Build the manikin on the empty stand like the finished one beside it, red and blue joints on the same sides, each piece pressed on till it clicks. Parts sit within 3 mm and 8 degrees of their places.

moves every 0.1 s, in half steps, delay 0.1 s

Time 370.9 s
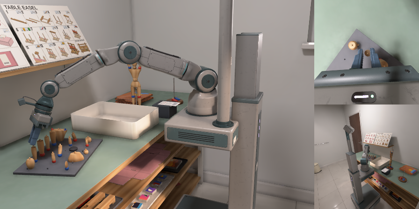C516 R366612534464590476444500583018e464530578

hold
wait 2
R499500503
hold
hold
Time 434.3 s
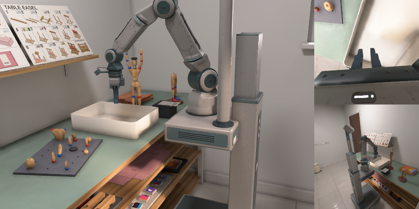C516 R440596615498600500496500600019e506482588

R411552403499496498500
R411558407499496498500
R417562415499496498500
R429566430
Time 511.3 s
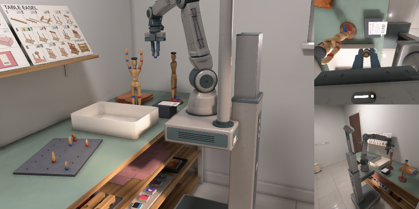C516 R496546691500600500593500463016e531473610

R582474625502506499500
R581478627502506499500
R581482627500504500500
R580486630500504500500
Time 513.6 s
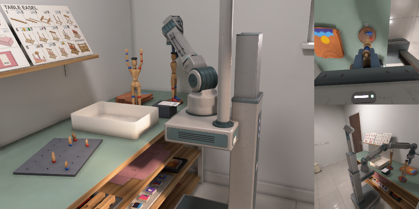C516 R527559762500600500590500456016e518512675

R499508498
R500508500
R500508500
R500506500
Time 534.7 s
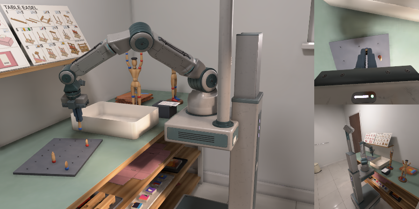C516 R405605589504597524598501481005e480513564

R580432593501500497500
R582434596
R582434598
R582436598
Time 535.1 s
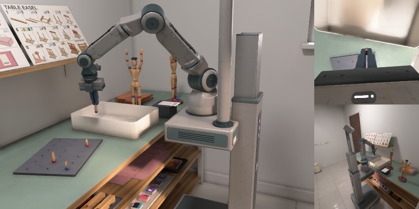C516 R422591608505597524598500481005e492496572

R582438598
R582440598
R582442598
R582442601
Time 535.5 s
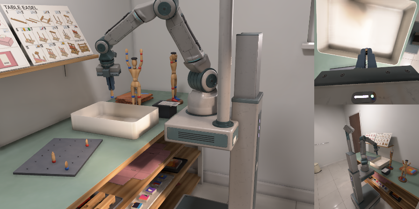C516 R439579629505597524598500481005e507483584

R582444601
R582444601
R582446601
R582448602
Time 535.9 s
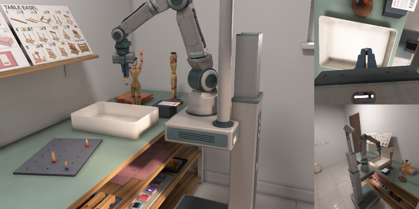C516 R457567650505597524598500481005e522475596

R581448603
R581448603500500500500
R579450604
R581452605
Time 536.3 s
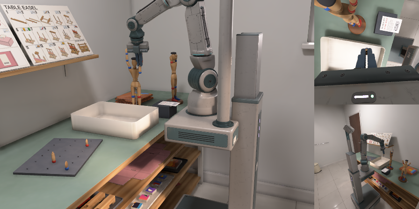C516 R474556671504597523598500481005e536472606

R580454606
R580456606
R578458607e451506499
R577460609
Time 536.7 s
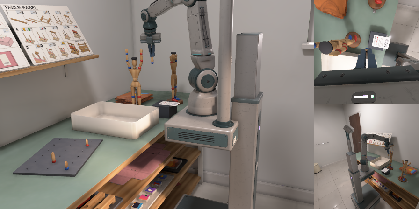C516 R491547693504597523598500481005e539471609

R575460610
R577464614
R578468616
R576472617
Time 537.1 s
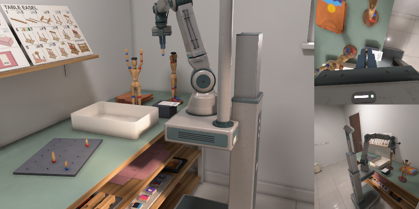C516 R507538716505597523598500481005e524475615

R573476620
R571482621
R565492622
R554504616
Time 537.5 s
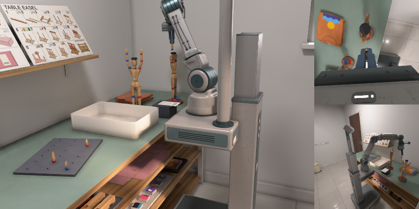C516 R522534741505597523598500481005e515483637

R540516603
R521526581e510556586
R506530559e504548560
R495528536e501530535
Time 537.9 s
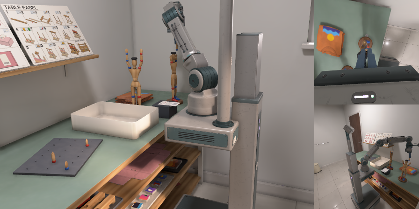C516 R529537761505597523598500481005e518496660

R495518518e498514519
R496508506
hold
hold
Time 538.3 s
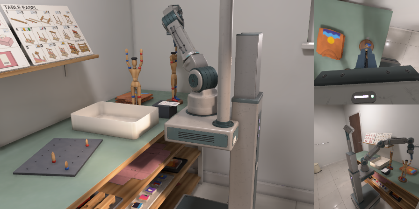C516 R528541765505597524598500481005e518500665

hold
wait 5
R500502500
R500506500
R500508500
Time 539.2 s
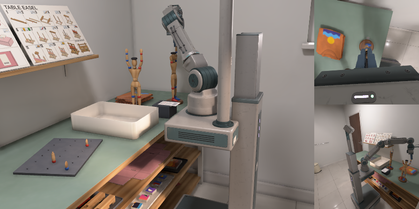C516 R528541765505597524598500481005e517500665

R500510500
R500512500
R500516500
R500524500
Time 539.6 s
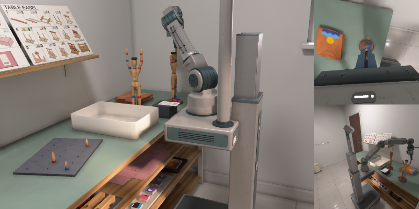C516 R528544765505597524598500481005e517500664

R500528500
R499530498
R498526501
R497514499
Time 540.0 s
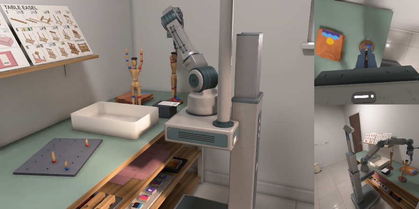C516 R529545765505596526598500481005e516500663

R498502501
R498500501
hold
hold
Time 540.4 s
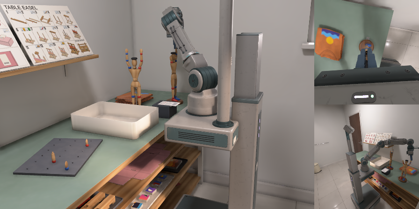C516 R528545765505597524598500481005e517500664

hold
R500500500501500502510
R500500500501500502508
hold
R502492499
